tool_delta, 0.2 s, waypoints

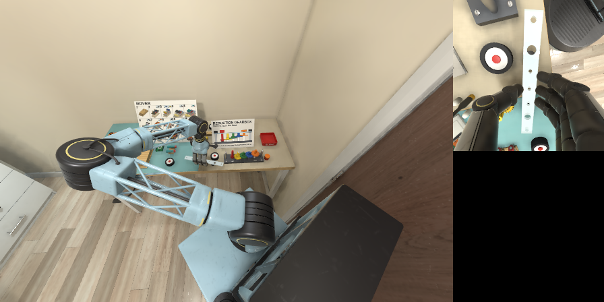R -151 793 594, 0 100 -5, -22 -5 -97, 23, tips 0 -22 178, 30 24 179, 0 24 179, -30 24 179. Base. Camera 1634, 0 77 64, 100 0 0

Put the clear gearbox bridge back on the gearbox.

R563505457500500499485t500513496i500492498m500493498r500492498 B500500501
